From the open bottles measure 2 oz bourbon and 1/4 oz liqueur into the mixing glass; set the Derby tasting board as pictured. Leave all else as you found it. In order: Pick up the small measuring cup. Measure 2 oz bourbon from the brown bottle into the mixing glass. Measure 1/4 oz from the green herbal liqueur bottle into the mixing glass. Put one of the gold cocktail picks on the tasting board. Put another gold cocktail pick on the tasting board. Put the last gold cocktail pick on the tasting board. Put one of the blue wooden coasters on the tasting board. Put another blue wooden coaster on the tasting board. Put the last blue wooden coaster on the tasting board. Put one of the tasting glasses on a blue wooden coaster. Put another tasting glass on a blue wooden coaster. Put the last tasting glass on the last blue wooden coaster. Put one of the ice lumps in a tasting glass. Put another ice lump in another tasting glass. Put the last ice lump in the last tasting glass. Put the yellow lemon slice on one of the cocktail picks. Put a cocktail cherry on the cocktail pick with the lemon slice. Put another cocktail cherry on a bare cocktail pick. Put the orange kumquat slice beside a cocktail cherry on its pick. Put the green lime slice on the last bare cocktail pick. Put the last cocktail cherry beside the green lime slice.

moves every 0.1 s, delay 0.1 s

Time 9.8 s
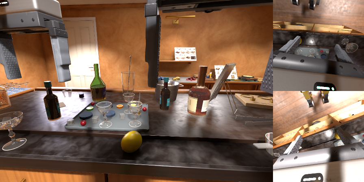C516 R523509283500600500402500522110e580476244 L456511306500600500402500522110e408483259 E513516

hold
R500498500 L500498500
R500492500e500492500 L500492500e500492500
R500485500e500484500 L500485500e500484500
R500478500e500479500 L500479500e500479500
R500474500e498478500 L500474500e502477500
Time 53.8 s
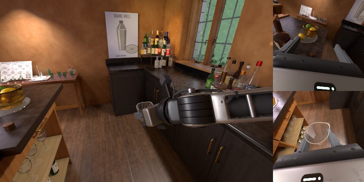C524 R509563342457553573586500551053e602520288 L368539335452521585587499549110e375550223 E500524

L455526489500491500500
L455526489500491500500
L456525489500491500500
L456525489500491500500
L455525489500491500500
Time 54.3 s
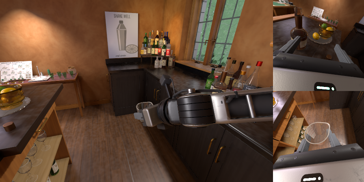C524 R509563342457553573586500551053e602520288 L344553329439521576578500562110e376554216 E500524

L457525489500491500500e499495498
L464521491500493501500e498491500
L473515493500494501500e498491502
L485508496e498493503
Le499497501
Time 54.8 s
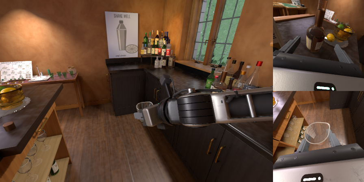C524 R509563342457553573586499551053e602520288 L324564324429520567569500573110e376552216 E500524

L500500500
hold
L499502501
L492508508e497490511
L484515515e495481521
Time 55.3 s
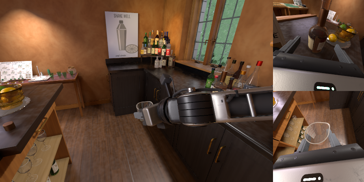C524 R509562342457553573586500551053e602520288 L323565324428521566568500573110e376550217 E500524

L479523520e494475531
L476525523
L478522523
L479515521500500499500
Re500499500 L480511519e504497534
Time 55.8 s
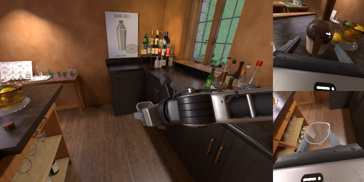C524 R509562342457553573586500551053e602520288 L312575334428520567568500573110e374540233 E500524

L481508518e506503532
L482508516e508506531
L483504516
L490503509
hold
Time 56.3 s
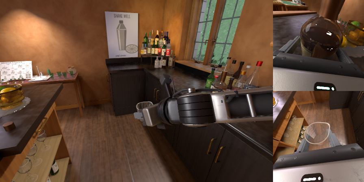C524 R509562342457553573586499551053e602520288 L302580344429521567568500573110e377541251 E500524

hold
hold
hold
L500500500500500500471
hold
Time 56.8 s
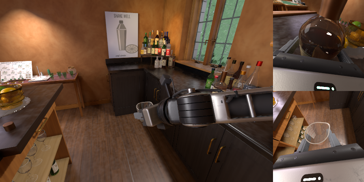C524 R509563342457553573586500551053e602520288 L301580344428521567568500573110e378541252 E500524

hold
hold
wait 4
L500489500
L501478500
L506465500500500502500
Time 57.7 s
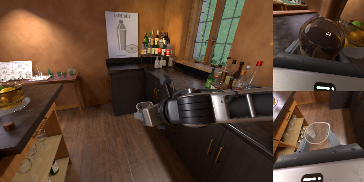C524 R509563342457554573586499551053e603520287 L301578344429522567568500573092e378541251 E500524

L517461500500502503500
L534472501499505506500
L549487502498508508500
L557494504498509509500
L558494504498509509500
